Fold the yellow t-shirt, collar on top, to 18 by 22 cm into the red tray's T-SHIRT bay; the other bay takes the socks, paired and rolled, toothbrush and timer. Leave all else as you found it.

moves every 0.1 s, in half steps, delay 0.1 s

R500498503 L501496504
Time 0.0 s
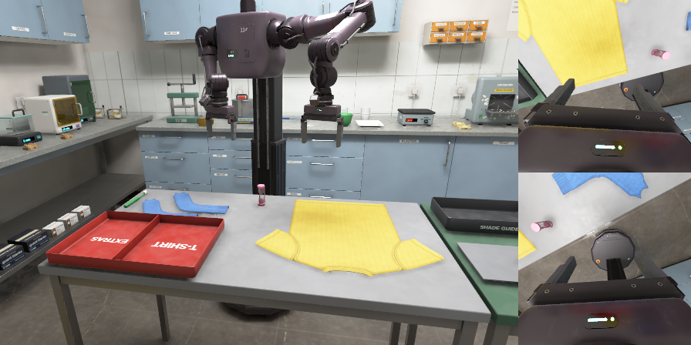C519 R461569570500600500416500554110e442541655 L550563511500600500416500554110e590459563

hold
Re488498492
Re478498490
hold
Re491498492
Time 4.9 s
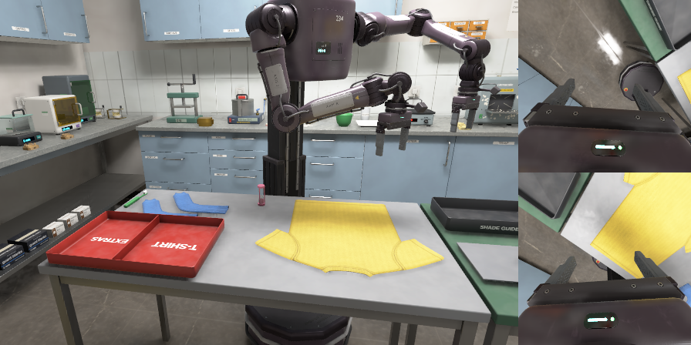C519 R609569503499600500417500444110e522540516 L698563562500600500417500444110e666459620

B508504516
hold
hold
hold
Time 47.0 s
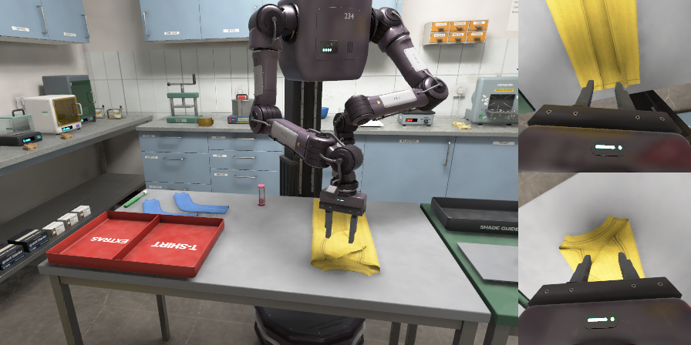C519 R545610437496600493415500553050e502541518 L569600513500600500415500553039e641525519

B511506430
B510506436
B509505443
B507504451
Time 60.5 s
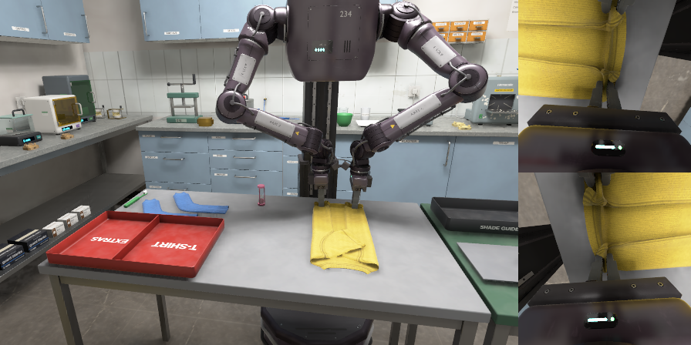C519 R555624523505600499482500402008e479528505 L584624517494600501519500598008e650514489

Re544468431
Re549464434
R497500500e542468448 L500500500
R497490500e521480472 L500490500
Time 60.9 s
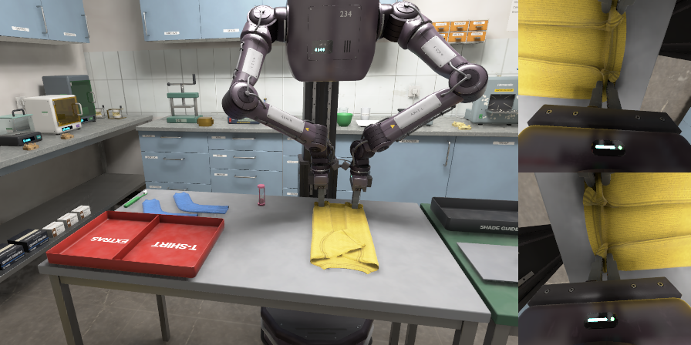C519 R555624523505600499482500402008e488521492 L584624517494600501519500598008e650514489

R497482500e501490489 L500482500
R497478500 L500478500
R497476500 L497476500
R499476498 L497474497
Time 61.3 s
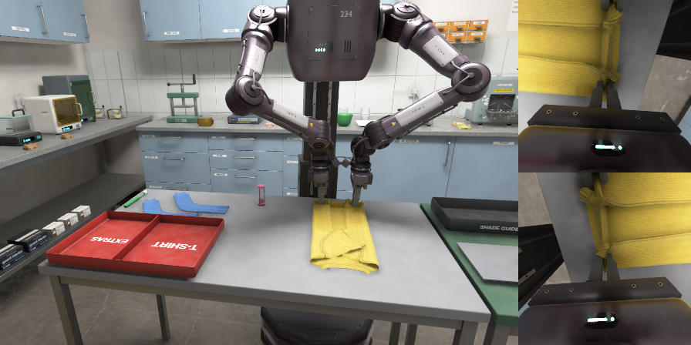C519 R555620522505600499482500402007e488520490 L584620517494600501518500598008e652513489

R499476496 L498474494
R496474493 L498474491
R497472490 L498472491
R498472488 L498472488
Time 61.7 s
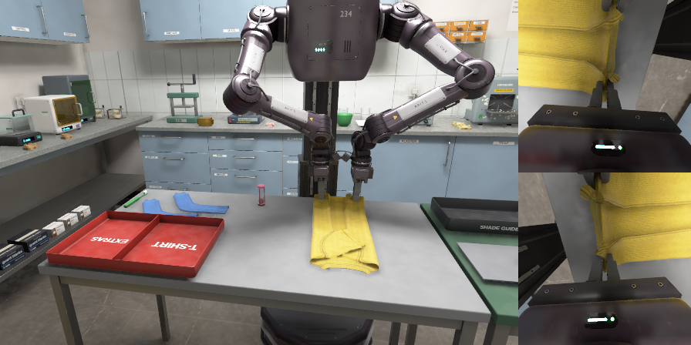C519 R555614520505600499482500402007e486518489 L584614515494600501519500598008e654511489

R497470487 L495472485
R494470484e494484487 L494470484
R494470481e494480484 L496470480
R496470477 L495470475
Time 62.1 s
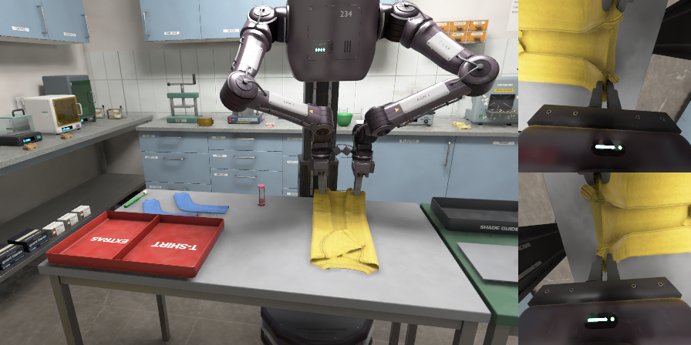C519 R554608517505600499482499402007e484515487 L583608511494600501519500598008e655508487

R495470473 L494470474
R492470470 L492470472
R491472468 L493470467e492480481
R491472465e489472483 L493472464
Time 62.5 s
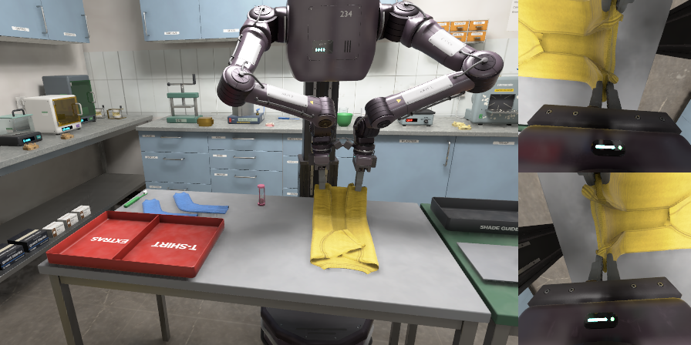C519 R553601510505600499482499402007e481510484 L582601504494600501519500598008e654504484

R490474461e490464479 L490474461
R492476457e487466482 L491476458
R491478455e484472487 L489478454
R489480454e482474492 L490480451
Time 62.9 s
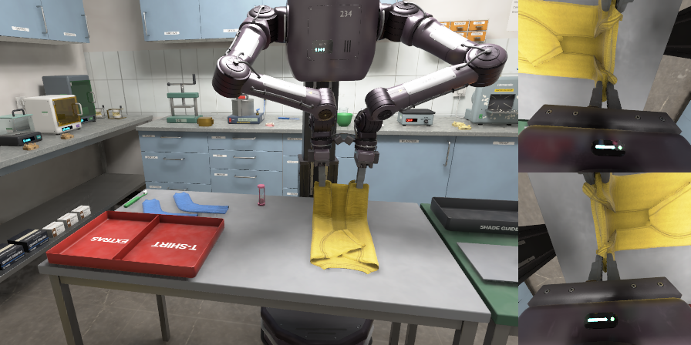C519 R551595501505600499482500402007e479503481 L580595495494600501519500598008e653501481

R490482451e484474493 L490482451
R490484448 L488484449
R489488447 L489488447
R489490444 L489490447502500499500
